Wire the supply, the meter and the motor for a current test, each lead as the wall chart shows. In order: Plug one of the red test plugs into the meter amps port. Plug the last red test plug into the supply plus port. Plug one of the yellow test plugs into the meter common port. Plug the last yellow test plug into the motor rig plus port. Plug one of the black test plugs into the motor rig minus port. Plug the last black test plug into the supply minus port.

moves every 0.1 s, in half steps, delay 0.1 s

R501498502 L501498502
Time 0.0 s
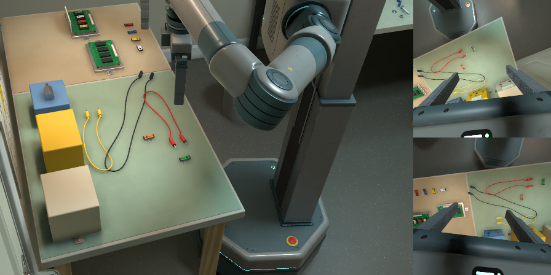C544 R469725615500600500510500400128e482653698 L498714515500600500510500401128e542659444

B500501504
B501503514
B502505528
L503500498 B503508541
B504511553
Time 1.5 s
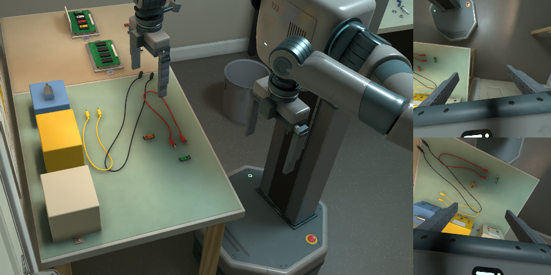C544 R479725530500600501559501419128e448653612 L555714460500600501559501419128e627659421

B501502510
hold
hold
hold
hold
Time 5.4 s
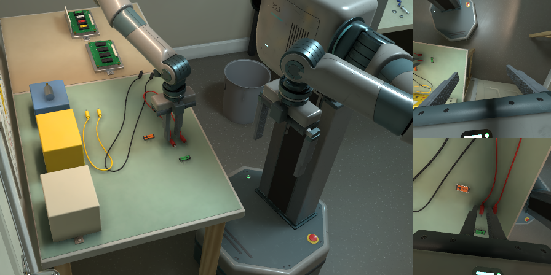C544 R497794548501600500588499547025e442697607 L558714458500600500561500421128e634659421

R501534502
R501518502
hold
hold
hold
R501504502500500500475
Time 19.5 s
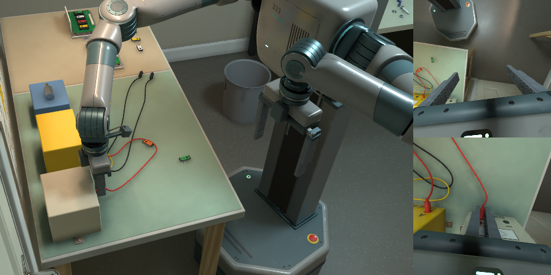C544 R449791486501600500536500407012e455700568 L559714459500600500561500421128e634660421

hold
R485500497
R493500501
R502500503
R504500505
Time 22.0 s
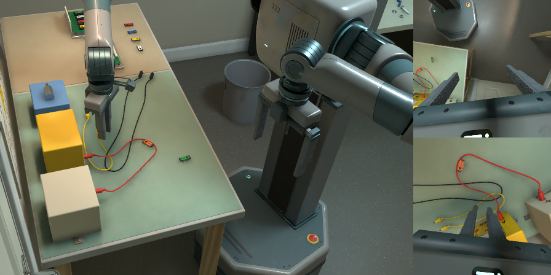C544 R445779535500600499465499406025e441688615 L558714458500600501561501421128e634659421

R468506629502588499500e508500618
R467510630502586499500e514504616
R467516630502582499500e520504616
R468526621502572499500
R471534606500560500500
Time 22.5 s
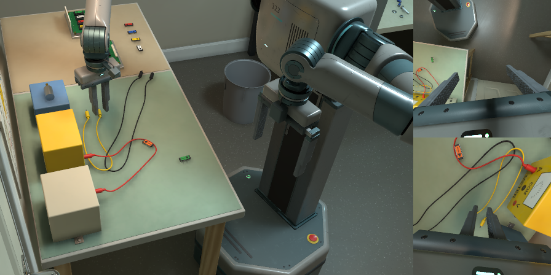C544 R438782563500600500416500446025e443688642 L558714459500600501561500421128e634659421

R479536574500542500500
R489532544500526500500
R495520519500514500500
hold
hold
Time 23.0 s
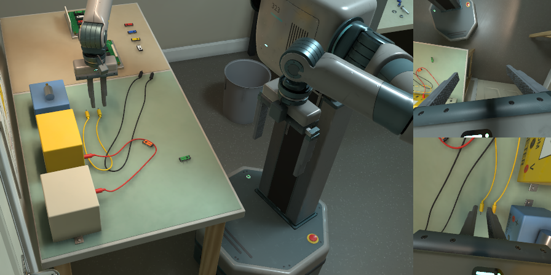C544 R434788575500600499405500470025e447691655 L558714459500600500561500421128e634659421

hold
hold
hold
R503498500
R504498499
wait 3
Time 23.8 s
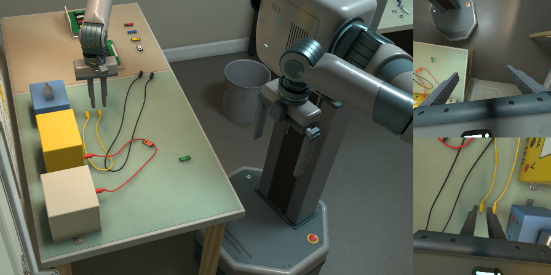C544 R435789575500600499405500470025e447691655 L558714459500600500561500421128e634659421

R503516500
R503536500
R503550500
R502552499
R501544502
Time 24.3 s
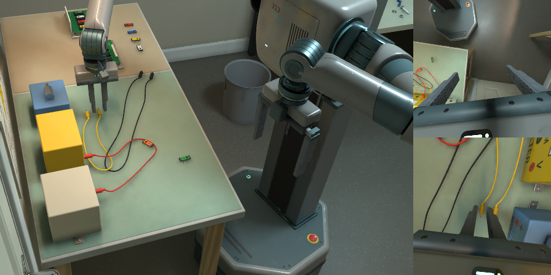C544 R435795575500600500405500470025e447693653 L558714459500600500561500421128e634659421

R501530502
R501516502
R503504500501500502475
hold
hold
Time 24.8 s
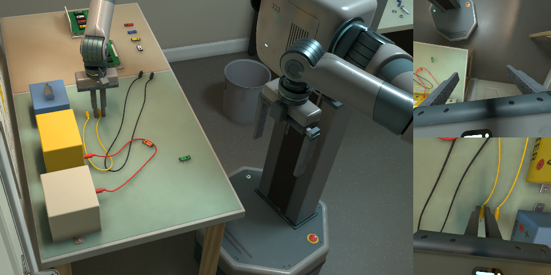C544 R435800575500600500405500470012e447696652 L558714459500600500561500421128e634659421

hold
R501498502
R503484500500496500500
R503464498500488500500
R507434487500464500500e497468500
R513412475500440500500e494458489
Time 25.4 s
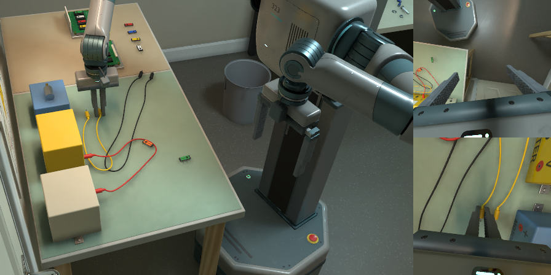C544 R435798575500600500405500468011e446696652 L558714459500600500561500421128e634659421

R521412456500420500500e489458470 Le496498501
R529426437500410500500e485466451
R534450423502404499500e480474429
R536468416502402499500
R534482410500402500500
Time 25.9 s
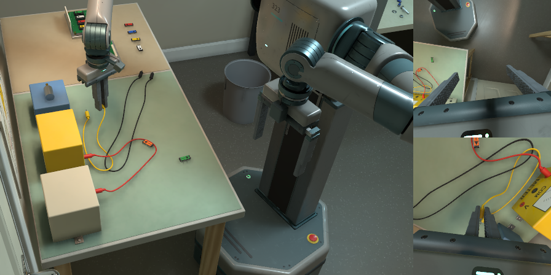C544 R439782565500600500437500422011e444688646 L558714459500600500561500421128e634659421

R533494406500402500500
R528506402500402500500
R521520403500406500500
R506544414497418500500e497522406
R493560432497434500500
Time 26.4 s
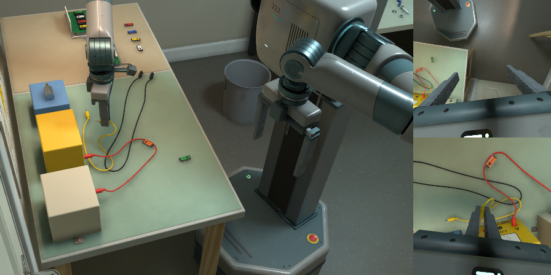C544 R445781544500600501505501400011e441688625 L558714458500600500561500421128e634659421

R481556456498458501500
R478538474
R481518489
hold
hold
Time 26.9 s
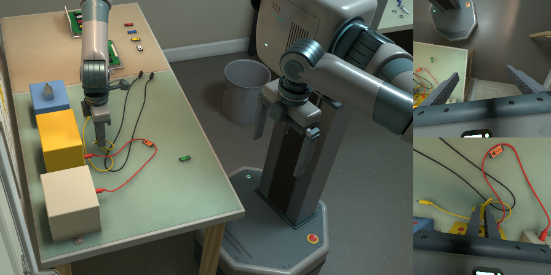C544 R442791534500600500535500406011e441693614 L558714458500600500561500421128e634659421

hold
hold
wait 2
R501498504
hold
hold
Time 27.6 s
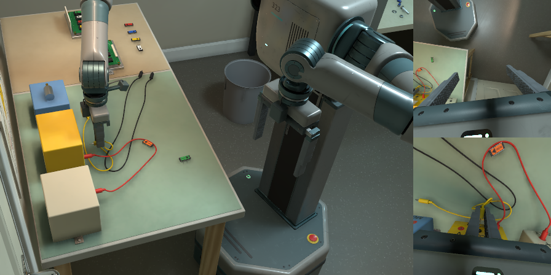C544 R441792534500600500535500406011e441693613 L558714458500600500561500421128e634659421

hold
hold
R490498497
R479498493
R470498491
R469498489
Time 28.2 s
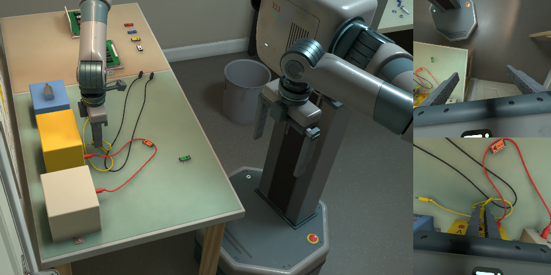C544 R439792534500600500535500406011e441693613 L558714458500600500561500421128e634659421

R473498491
R477498493
R479498493
R479498493
R478500494
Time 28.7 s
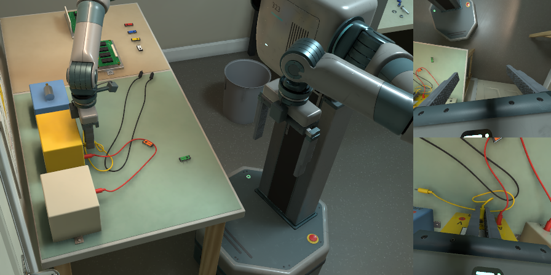C544 R434791532501600500535500406011e441693611 L559714458500600500561500421128e634659421

R477500493
R477500493
R474500493
hold
R485500497
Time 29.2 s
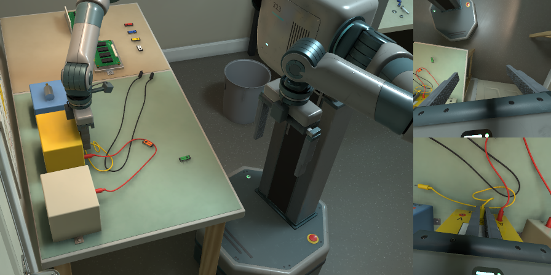C544 R431791531501600501535500406011e442694609 L559714459500600500561500421128e634659421

R493500501
R502500503
hold
hold
R502498503
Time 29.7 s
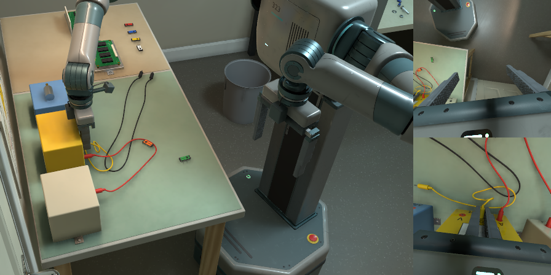C544 R431791531500600500535500406011e442694610 L558714458500600501561500421128e634659421

hold
hold
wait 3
R505498503
hold
hold
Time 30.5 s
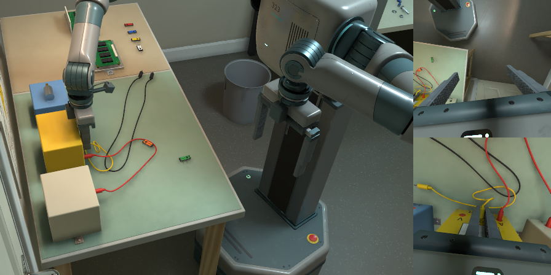C544 R431791531500600500535500406011e442694610 L558714458500600500561500421128e634659421

hold
R502498503500500500514
R502496503
R505482503
R507466509
R518450536
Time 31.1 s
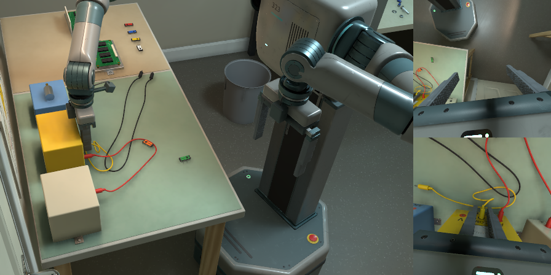C544 R432791531499600500535500406025e442693611 L559714459500600500561500421128e634659421

R523442568499504498500
R514452593499520498500
R497472604500540497500e501478596
R485488595502564499500
R482498580502582499500
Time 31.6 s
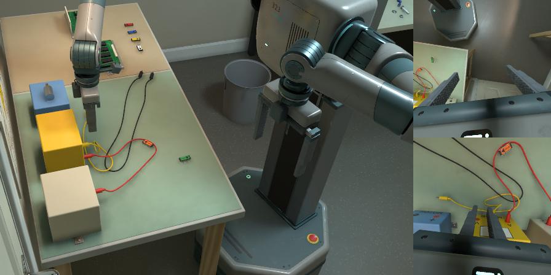C544 R434781544500600499526499403025e441688626 L559714459500600501561500421128e634659421

R482498565502592499500
R483502559502596499500
R483504556500596500500
R482506555500598500500e508502542
R482508555500598500500
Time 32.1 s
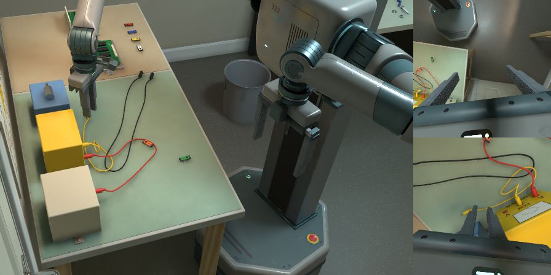C544 R430782559500600500461500408025e443688639 L558714458500600500561500421128e634659421

R481512553500596500500
R482520552500588500500
R484526545500578500500
R489528531500558500500
R495524516500538500500
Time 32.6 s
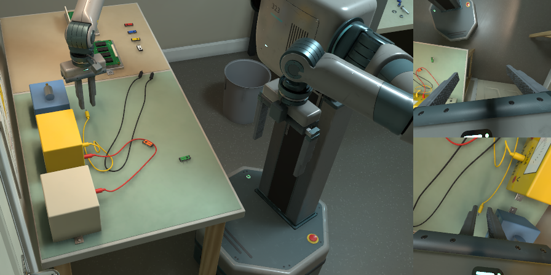C544 R426785570500600500412500453025e445689649 L558714459500600500561500421128e634659421

R498514507500520500500
hold
hold
hold
hold
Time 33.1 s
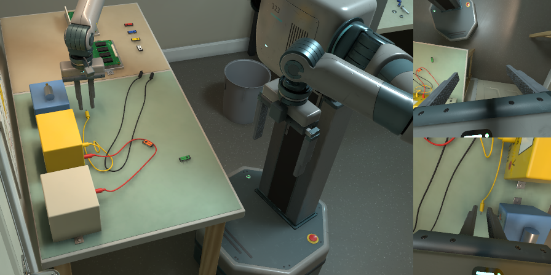C544 R425789572500600500405500470025e445691650 L558714459500600500561500421128e634659421

hold
hold
R502498499
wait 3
R503516500
R503536500
R503550500e496520482
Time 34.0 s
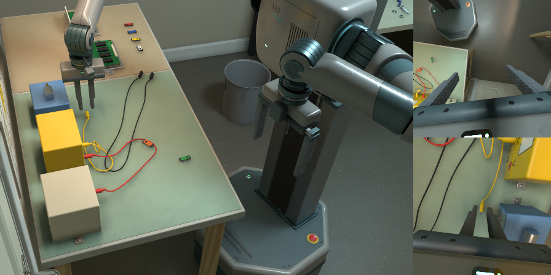C544 R425789572500600500405500470025e445691649 L558714459500600500561500421128e634659421

R502552499e496520478
R501544502e496516482
R503530500
R501514502
R501504502498502501475
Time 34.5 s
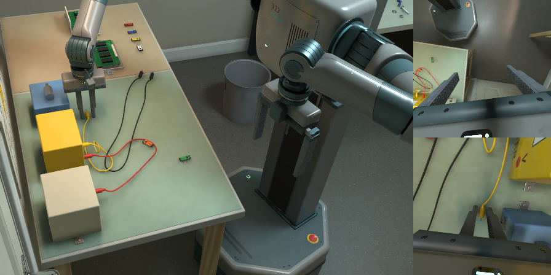C544 R425799572501600500405501469025e445695647 L558714459500600500561500421128e634659421

hold
hold
hold
R501500502501498502500
R501494502501490502500
R501488502500476500500
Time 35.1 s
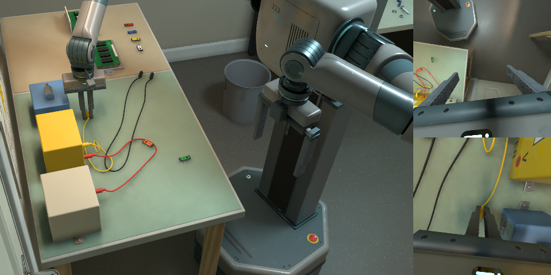C544 R425800572500600499405500470011e445695647 L558714458500600500561500421128e634659421

R501480502500450500500
R501472502500426500500
R504470502500408500500
R504470502500400500500e499484498
R504474505502396499500e499484498
